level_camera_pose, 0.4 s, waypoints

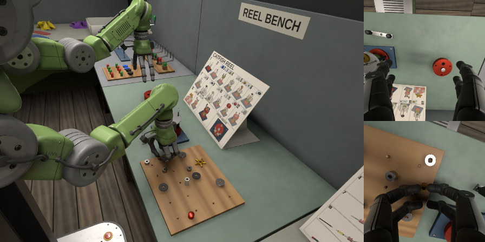R -38 574 583, 0 100 0, -68 0 73, 9, tips 18 -13 131, 18 12 131, -18 11 131, -18 -11 130. L -153 388 923, 0 100 0, -44 0 90, 126, tips 18 74 147, 18 -74 147, -18 -74 147, -18 74 147. Base. Camera 588, 3 57 82, 100 -6 0
R491643396500600500432500573009t500500500i500500500m500500500r500500500 L462597481500600500456500590126t500500500i500500500m500500500r500500500 B500500500

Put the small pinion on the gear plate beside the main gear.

R491643396500600500432500573000t500505496i500491495m500492495r500508495
